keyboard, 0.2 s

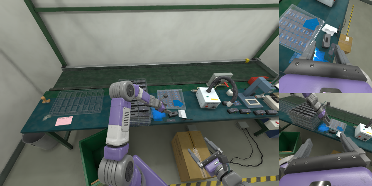R 304 630 190, -30 40 87, 84 -31 43, 94. L 226 791 529, 70 69 19, 26 0 -97, 62. Camera 909, 0 75 66, 100 0 0

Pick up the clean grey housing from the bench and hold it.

L> d22 f33 w8 j1
